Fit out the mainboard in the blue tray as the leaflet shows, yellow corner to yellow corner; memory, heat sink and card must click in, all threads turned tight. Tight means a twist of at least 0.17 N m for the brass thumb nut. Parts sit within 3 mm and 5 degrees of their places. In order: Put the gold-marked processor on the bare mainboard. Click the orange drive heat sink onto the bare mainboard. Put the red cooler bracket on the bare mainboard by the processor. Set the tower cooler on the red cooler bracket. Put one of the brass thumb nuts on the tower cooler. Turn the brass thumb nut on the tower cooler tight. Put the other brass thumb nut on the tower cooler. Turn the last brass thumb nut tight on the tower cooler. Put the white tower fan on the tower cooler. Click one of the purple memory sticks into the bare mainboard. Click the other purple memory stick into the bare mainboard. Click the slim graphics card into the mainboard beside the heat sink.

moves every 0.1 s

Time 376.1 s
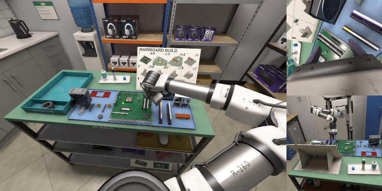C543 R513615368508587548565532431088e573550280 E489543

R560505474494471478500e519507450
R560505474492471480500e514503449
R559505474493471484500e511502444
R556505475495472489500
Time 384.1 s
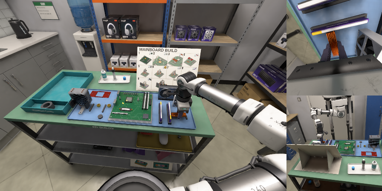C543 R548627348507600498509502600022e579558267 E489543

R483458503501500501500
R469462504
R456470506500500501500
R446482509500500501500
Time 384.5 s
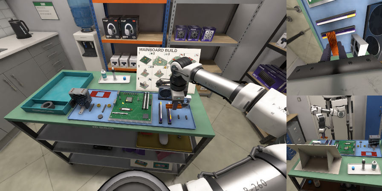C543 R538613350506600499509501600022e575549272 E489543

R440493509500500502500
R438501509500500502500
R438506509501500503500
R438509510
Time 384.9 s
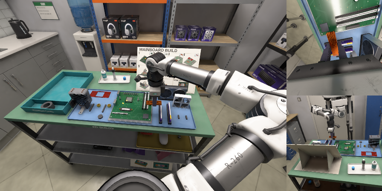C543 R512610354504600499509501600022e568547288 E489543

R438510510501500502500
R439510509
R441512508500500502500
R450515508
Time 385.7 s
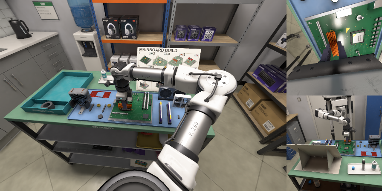C543 R471623360500600500509500600022e549552314 E489543

hold
R500500500
hold
R500501500
R501504500499501500500
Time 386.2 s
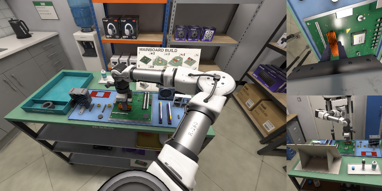C543 R471625360500600500509500600022e549553314 E489543

R502508500
R502508500
R501505500
R500503500
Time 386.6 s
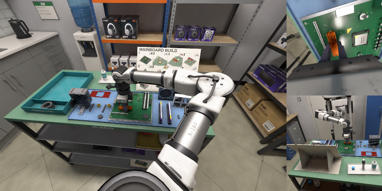C543 R472628360500600499510501600022e549554314 E489543

R500503500
hold
hold
R500501500500500500500
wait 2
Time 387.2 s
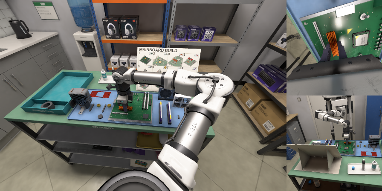C543 R472628360500600499510501600022e549555314 E489543

R500503500
R500506500
R500509500
R500511500
R500513500
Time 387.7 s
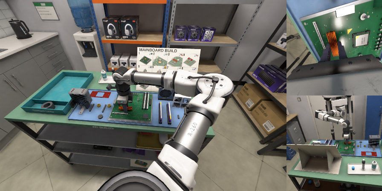C543 R471629360499600500510500600022e549555315 E489543

R500513500
R500514500
R500513500
R500508500
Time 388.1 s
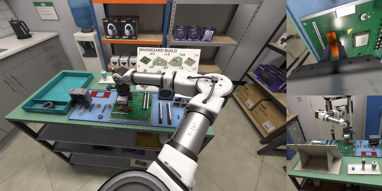C543 R471629361500600500510500600022e549555315 E489543

R500503500
R500500500
R500497500
R500496500
hold
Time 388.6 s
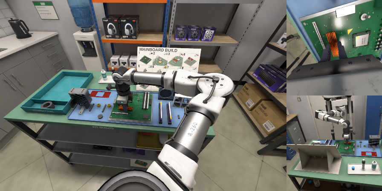C543 R472629360500600500510500600022e549555314 E489543

hold
R500499500500500500500
hold
hold
hold
R500500500
hold
hold
hold
R500500500500500500510
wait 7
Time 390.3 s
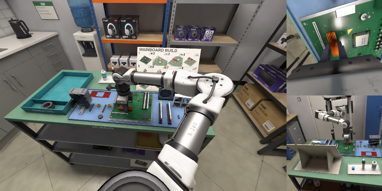C543 R472629360500600500510500600030e549555314 E489543

hold
hold
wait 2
R500489500500499500500
R499479502501497500500
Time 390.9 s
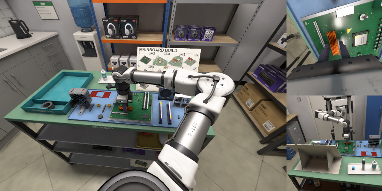C543 R471626360500600500508500600032e549554314 E489543

R493473509505490500500
R485473516511483501500
R476479526518476501500
R469488533522470500526
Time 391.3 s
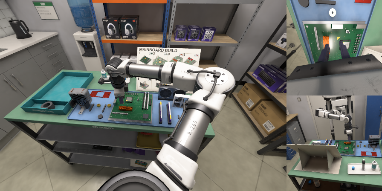C543 R466617367497599515486484598032e547550315 E489543

R464495537520465498500
R461499539516461494500
R460501539510459490500
R460503537504458488500
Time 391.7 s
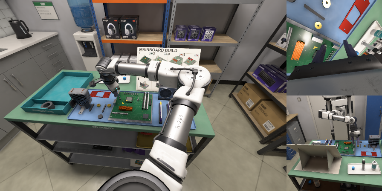C543 R449615383490594533435468569058e536553323 E489543

R463508533495461487500
R469514527486465486500
R475522521482470487500
R481528514482475490500
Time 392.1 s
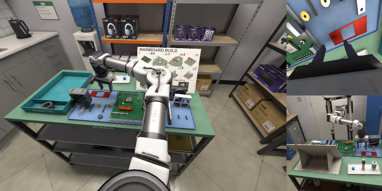C543 R435622396497600509403495524058e512560334 E489543

R488527508488481494500
R495522503494488497500
R500512501
R500504500500498499500
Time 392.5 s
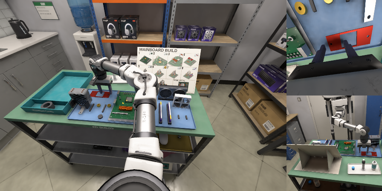C543 R433630397500600500400501510058e500567337 E489543

hold
R500500500
R500501500
R500505500500501501500
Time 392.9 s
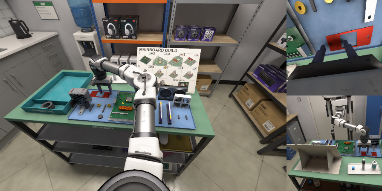C543 R433630397501600500400501509058e500567337 E489543

R500509501
R501508501
R500505500
R500504500
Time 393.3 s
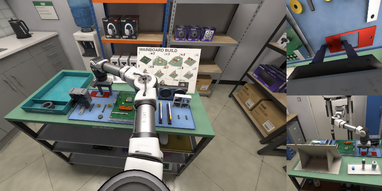C543 R433633397500600500400500510058e500569337 E489543

R500503500
R500502500
R500501500500500500478
R500500500
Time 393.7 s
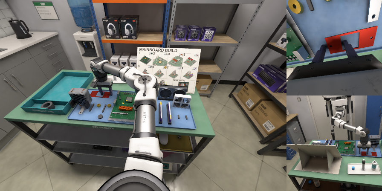C543 R433634397500600500400500510058e500569337 E489543

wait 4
R500500500500500500492
hold
hold
R501489500
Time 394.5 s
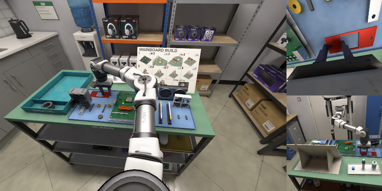C543 R433634397500600500400500510043e500569337 E489543

R504476499500501500500
R514466495
R526464491
R541471486
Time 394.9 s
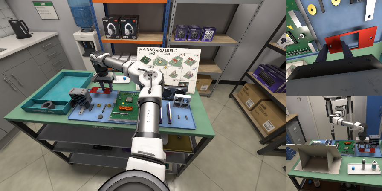C543 R439621396500600501401500511043e507562335 E489543

R553480482
R559487480
R561492479
R560495480500499500500
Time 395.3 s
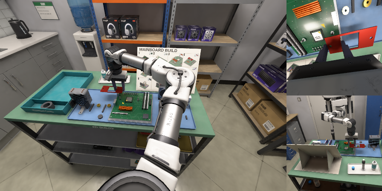C543 R459615388500600501401500511043e531557327 E489543

R557497481
R548502483
R537509487
R522516493
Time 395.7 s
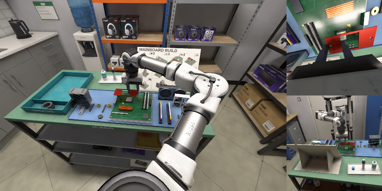C543 R483616380500600501400500510043e548556316 E489543

R510518497
R503512499
hold
hold
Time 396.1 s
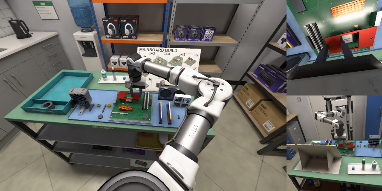C543 R486621379500600500400500510043e550559315 E489543

hold
R499502500
R499505501
R499505501
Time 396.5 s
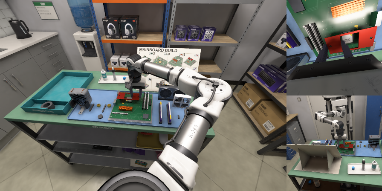C543 R486622379500600500400500510043e550559315 E489543

R500505500
R500506500
R500507500
R500507500
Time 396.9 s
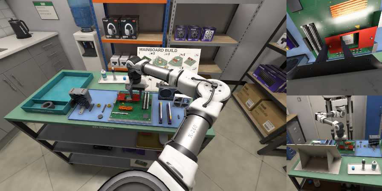C543 R486624380500600500400500510043e550561315 E489543

R500507500
R500506500
R500505500
R500503500
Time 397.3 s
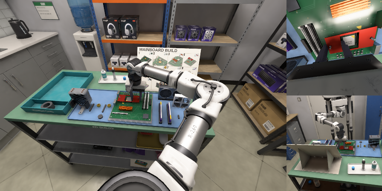C543 R486627379500600500400500510043e550562315 E489543

hold
R500501500
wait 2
R500501500499500501510
R500501500499500501509
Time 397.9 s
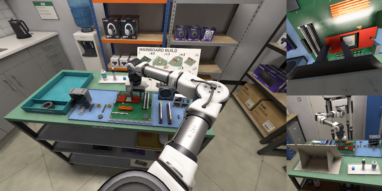C543 R486628380500600500400500510043e551562315 E489543

R500501500500500500500
hold
hold
hold
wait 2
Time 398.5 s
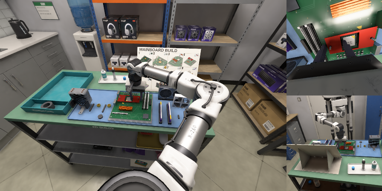C543 R486628379500600500400500510052e551562315 E489543

R498488500501503500500
R493476500503507501500
R480468501511512503500
R467467502520518505516
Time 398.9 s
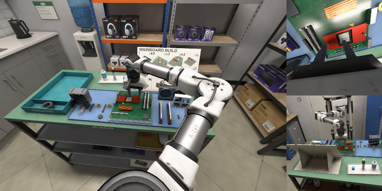C543 R482619380498600508402497520052e550558314 E489543

R456471502525523509500
R450477501525525514500
R444480499519527520500
R439480498512529524500
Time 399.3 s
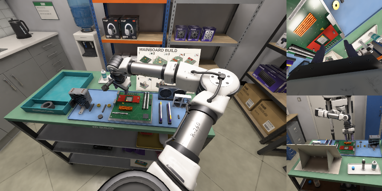C543 R464609380491591540415473544060e548550314 E489543

R436481496503530525500
R437482494494531524500
R439483491484531519500
R442485489476530512500
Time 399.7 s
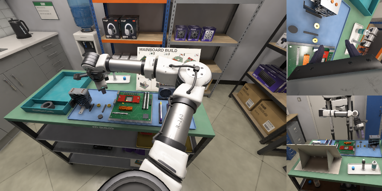C543 R434600378481588543462453580068e531549324 E489543

R447487489472527503500
R452488488471524496500
R456491488475520493500
R462496490482516492500
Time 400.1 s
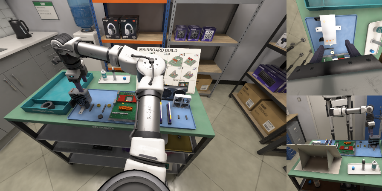C543 R415596373492599514493486599068e500548332 E489543

R475505494490512494500
R486512498496508497500
R495510500
R499504500500501500500
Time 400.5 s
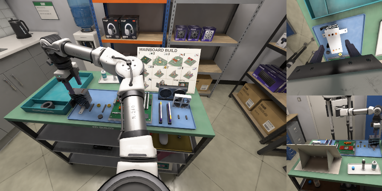C543 R405598371500600500509500600068e487550333 E489543

hold
hold
R501503501
R501507502
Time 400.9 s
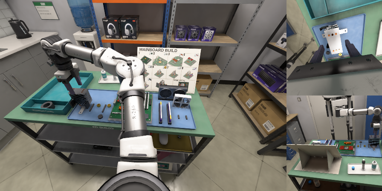C543 R405600371500600501509499600068e487550333 E489543

R501512502
R500515501
R499515500
R500515500
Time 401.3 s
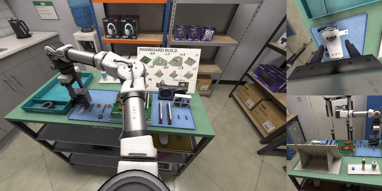C543 R405606372500600501509499600068e488553334 E489543

R500515500
R500514500
R500510500
R500505500
